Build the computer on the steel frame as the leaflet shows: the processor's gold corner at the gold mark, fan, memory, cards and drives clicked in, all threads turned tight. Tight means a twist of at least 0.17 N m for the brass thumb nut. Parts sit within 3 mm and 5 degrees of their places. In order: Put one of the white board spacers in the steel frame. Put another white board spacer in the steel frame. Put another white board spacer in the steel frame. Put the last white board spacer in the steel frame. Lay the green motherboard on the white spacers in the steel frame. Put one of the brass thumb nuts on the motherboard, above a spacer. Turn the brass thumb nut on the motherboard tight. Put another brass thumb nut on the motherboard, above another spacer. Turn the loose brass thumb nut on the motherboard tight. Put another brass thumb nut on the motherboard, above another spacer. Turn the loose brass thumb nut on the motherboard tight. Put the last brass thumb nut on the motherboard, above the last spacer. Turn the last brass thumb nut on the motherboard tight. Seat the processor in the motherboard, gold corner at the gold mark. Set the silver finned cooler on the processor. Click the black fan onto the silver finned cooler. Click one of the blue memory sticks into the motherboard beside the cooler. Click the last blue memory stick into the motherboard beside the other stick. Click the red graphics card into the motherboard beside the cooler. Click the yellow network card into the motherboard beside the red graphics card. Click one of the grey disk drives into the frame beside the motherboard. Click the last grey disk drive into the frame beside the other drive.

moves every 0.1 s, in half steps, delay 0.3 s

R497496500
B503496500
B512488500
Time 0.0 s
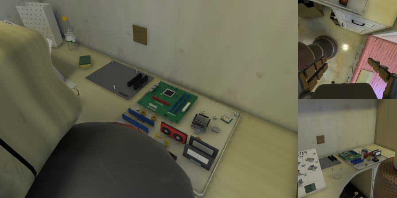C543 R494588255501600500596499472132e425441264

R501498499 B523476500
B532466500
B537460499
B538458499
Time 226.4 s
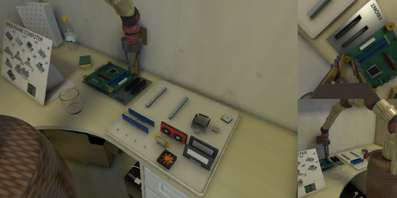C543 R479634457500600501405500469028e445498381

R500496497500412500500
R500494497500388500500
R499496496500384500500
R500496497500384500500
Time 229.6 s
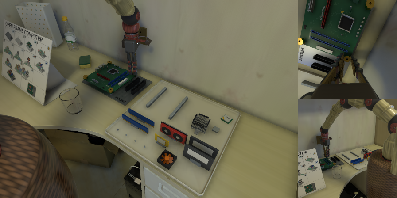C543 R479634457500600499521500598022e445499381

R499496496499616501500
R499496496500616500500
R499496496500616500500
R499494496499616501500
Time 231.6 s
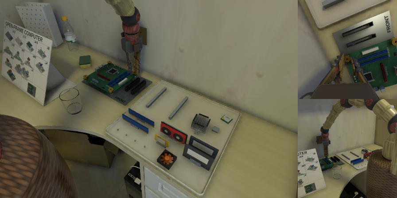C543 R479634456500600501409501458022e445498381

hold
hold
R499498499500492500500
R499498499500450500500
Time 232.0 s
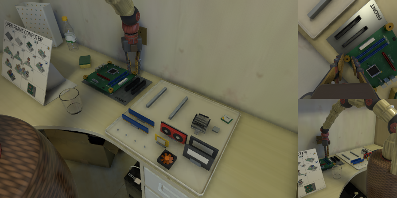C543 R479634456500600501405500469029e445498381

R500496497500404500500
R500496497500380500500
R500496497501376501500
R499496496501376501500
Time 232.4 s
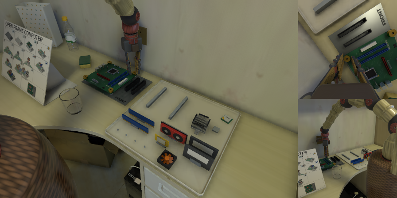C543 R479634456500600501421501439029e445498381

R500496497500376500500
R500496497500376500500
R500496497500376500500
R500496497501376501500
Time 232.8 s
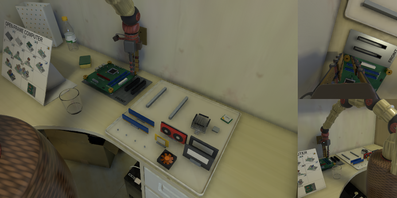C543 R479634456500600501487501401029e445498381

R501496499501376501500
R501496499500376500500
R501496499500376500488
R499496499500376500500
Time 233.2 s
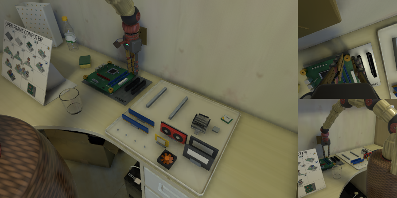C543 R479634456499600500577501436029e446498381

R500498497501384501500
R499498499503424500500
hold
R499496499500496500500
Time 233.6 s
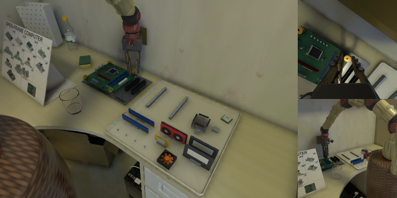C543 R479634456500600500598501518027e446498381

hold
R499496499500500500492
hold
R497496497500508500504
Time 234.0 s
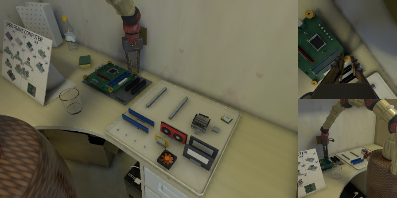C543 R479634456500600500595500531022e446499381

R497496497500550500500
R497496497500596500500
R499502496500620500500
R499500496500596500500
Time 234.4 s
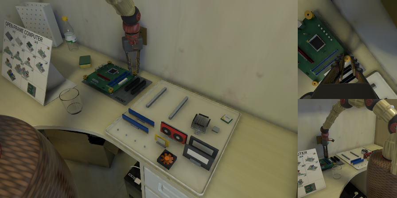C543 R479634456500600500597500526015e446498381

R499500496500548500500
hold
hold
R500496497500500500500
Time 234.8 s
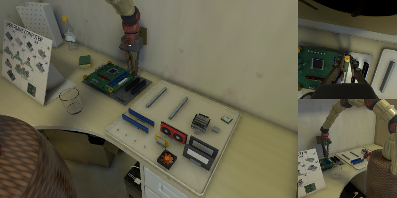C543 R479634456500600501590500457016e446498381

hold
hold
hold
hold
